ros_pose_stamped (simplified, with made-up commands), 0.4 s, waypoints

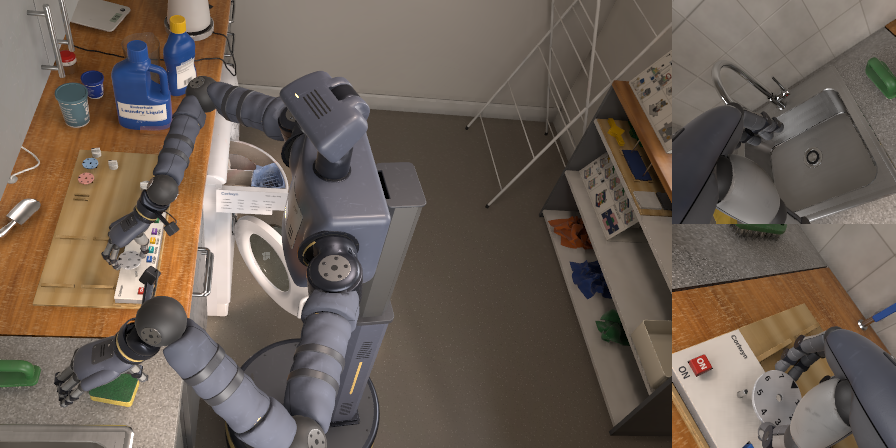R 501 -111 74, 1 1 -100, 93 36 2, 50, tips 15 15 124, 24 81 125, 6 79 125, -10 41 60, -21 40 54. L 489 388 402, 0 0 -100, -100 0 0, 96, tips 15 12 123, 21 -106 124, 4 -106 125, -13 -107 122, -28 -104 102. Base. Camera 323 920 1431, -21 -62 -76, -98 17 13
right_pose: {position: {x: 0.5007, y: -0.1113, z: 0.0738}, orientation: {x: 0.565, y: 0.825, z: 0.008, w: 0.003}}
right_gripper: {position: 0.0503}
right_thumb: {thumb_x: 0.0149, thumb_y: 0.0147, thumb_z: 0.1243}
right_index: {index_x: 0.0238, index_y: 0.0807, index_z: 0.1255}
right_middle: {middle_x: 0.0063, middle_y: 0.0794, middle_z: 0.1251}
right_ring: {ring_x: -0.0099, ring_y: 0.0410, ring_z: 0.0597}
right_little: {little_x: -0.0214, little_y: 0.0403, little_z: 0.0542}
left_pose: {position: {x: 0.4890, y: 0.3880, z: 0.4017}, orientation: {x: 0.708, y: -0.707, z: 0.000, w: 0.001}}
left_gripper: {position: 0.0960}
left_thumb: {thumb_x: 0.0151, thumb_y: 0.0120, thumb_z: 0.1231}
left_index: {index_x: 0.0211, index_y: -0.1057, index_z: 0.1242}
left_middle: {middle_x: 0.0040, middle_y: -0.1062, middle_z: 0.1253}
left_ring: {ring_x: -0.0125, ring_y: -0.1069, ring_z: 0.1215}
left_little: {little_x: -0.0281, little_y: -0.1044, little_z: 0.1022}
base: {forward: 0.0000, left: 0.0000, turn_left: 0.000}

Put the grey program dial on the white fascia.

right_pose: {position: {x: 0.4864, y: -0.0861, z: 0.0633}, orientation: {x: 0.568, y: 0.823, z: 0.008, w: 0.003}}
right_gripper: {position: 0.0356}
right_thumb: {thumb_x: 0.0150, thumb_y: 0.0196, thumb_z: 0.1239}
right_index: {index_x: 0.0232, index_y: 0.0777, index_z: 0.1252}
right_middle: {middle_x: 0.0063, middle_y: 0.0762, middle_z: 0.1246}
right_ring: {ring_x: -0.0100, ring_y: 0.0407, ring_z: 0.0601}
right_little: {little_x: -0.0210, little_y: 0.0399, little_z: 0.0547}
left_pose: {position: {x: 0.4891, y: 0.3877, z: 0.4023}, orientation: {x: 0.707, y: -0.707, z: 0.000, w: 0.000}}
